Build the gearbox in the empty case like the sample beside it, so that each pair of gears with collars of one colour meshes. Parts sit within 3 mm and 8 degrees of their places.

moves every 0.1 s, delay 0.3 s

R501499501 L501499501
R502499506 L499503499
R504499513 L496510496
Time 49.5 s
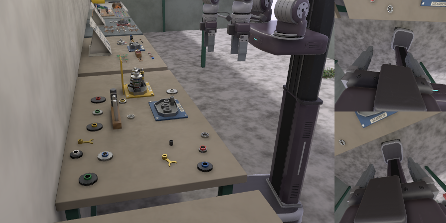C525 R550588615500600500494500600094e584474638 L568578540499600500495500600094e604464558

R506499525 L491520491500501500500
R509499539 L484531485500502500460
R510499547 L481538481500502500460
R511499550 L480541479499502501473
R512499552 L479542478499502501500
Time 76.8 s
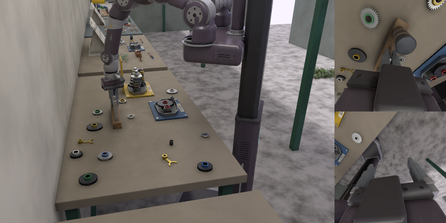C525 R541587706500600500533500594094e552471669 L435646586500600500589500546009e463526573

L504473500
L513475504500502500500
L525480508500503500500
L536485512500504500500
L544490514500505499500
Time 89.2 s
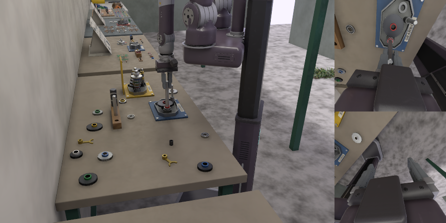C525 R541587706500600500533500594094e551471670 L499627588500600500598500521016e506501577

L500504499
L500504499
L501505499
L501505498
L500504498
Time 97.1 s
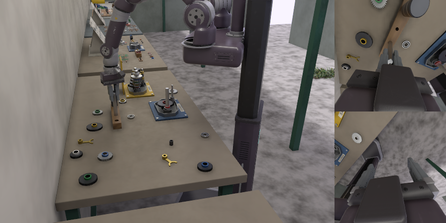C525 R541587705500600500533500594094e551471670 L438634572500600500589500546016e473518561

L535486517
L543490521500500500500
L546494522
L547497521
L546498521
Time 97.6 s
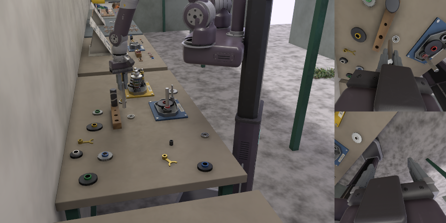C525 R541587705500600500533500594094e551471670 L450623578499600500589501546016e482507563

L546497522
L546497522
L546498521
L545499520
L540501518
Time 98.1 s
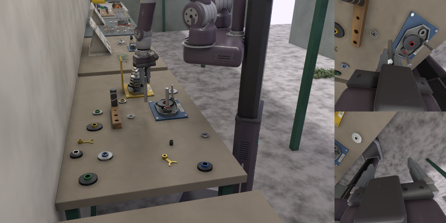C525 R541587706500600500533500594094e551471670 L475622591499600500589501546016e496501572

L528504513
L515506507
L506505502
L502502499500500500500e502503500
L500499499e501502499
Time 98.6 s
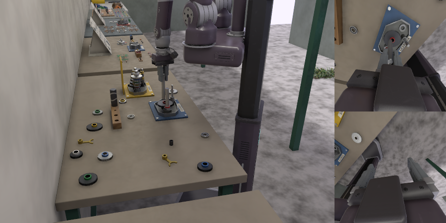C525 R541587706500600500533500594094e551471670 L495623601500600500589500546016e507500580

Le500501499
hold
hold
L501501500
L501504499
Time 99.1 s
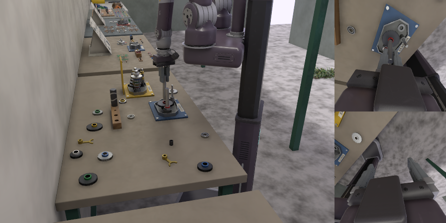C525 R541587705500600500533500594094e551471670 L496624601500600500589500546016e508501581

L501505498
L501504499
L501504499
L501505499
L501505499
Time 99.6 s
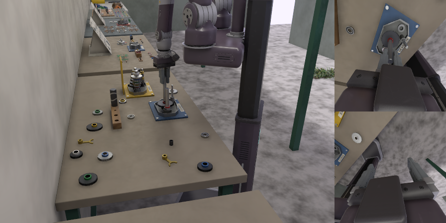C525 R541587706500600500533500594094e551471670 L496626601500600500589500546016e508503581

L500504499
L500504499
L500504498
L501504498
L501505499
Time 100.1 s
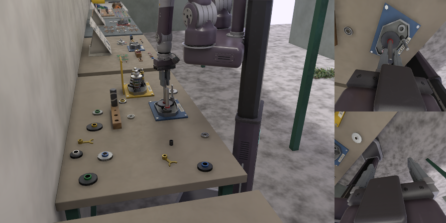C525 R541587706500600500533500594094e551471670 L496629602500600500589500546016e507505583

L500505499
L500504499
L500504499
L500504499
L501505499
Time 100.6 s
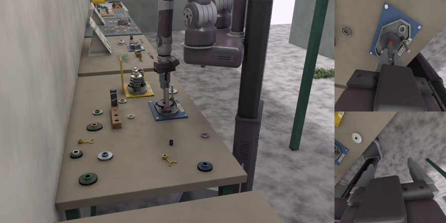C525 R541587706500600500533500594094e551471670 L496632601500600500589500546016e507508584

L501504499
L500503499
hold
hold
hold
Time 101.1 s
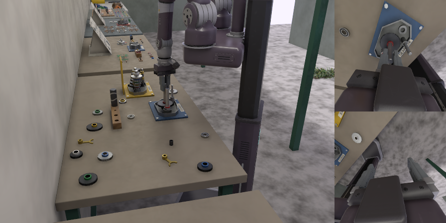C525 R541587706500600500533500594094e551471670 L496635601500600500589500546016e506511585

L501499499501500500510
L501500499501500500509
hold
hold
L500496499
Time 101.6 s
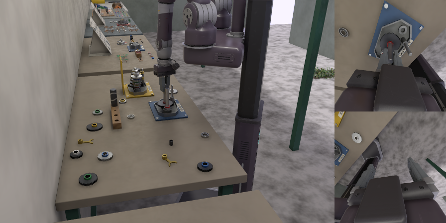C525 R541587705500600500533500594094e551471670 L496636601500600500589500546026e506511585

L500489499
L500482498
L500474498
L497472497
L490478493499499500500
